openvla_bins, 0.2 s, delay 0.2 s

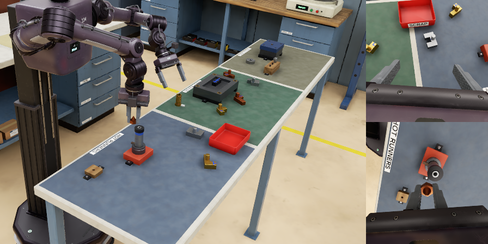R -190 -10 1554, -9 86 50, 99 11 -2, 22. L -38 -182 1846, 38 92 4, -69 31 -65, 110. Base. Camera 964, 8 -86 -50

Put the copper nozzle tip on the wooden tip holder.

109 140 118 121 186 161 1 128 128 128 128 128 128 255 128 128 128
